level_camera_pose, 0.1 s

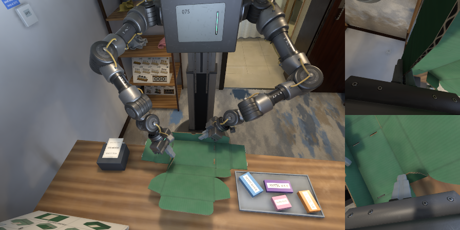R -76 736 457, 38 91 -18, -41 0 -91, 0. L 70 771 574, -66 74 10, -16 0 -99, 3. Base. Camera 817, -7 72 69, 99 10 0
R481684364538591482459500409000 L518693394434574510484500401003 B500500500

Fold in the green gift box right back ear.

R476679376539591484462500408000 L517693394434574511484500401000
